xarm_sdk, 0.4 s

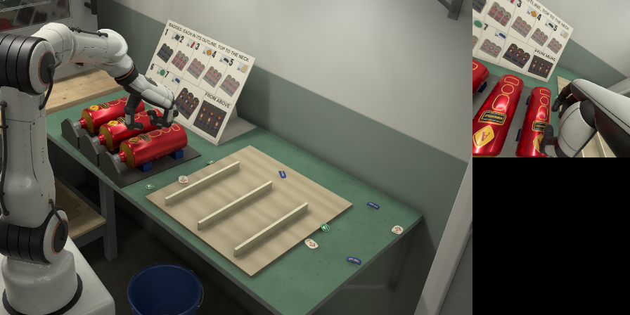R 501 297 122, -7 2 -100, 97 -24 -8, 21, tips 24 37 154, 24 96 156, 9 62 105, -14 57 94, -30 55 84. Base. Camera -172 -921 949, 53 65 -55, 80 -60 7
arm.set_servo_cartesian([501.1, 297.2, 122.0, -175.7, -0.4, 76.0])
arm.set_gripper_position(129)
arm.move_thumb(24.3, 37.1, 154.4)
arm.move_index(23.8, 96.4, 156.5)
arm.move_middle(9.0, 61.7, 105.3)
arm.move_ring(-13.7, 56.6, 93.9)
arm.move_little(-29.9, 55.2, 84.2)
base.move(0.0, 0.0, 0.0)

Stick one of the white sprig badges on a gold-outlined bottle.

arm.set_servo_cartesian([527.1, 190.8, 77.5, -180.2, 0.1, 72.5])
arm.move_index(23.8, 97.2, 156.7)
arm.move_middle(8.8, 62.3, 105.3)
arm.move_ring(-13.8, 56.4, 93.3)
arm.move_little(-30.4, 55.5, 84.0)
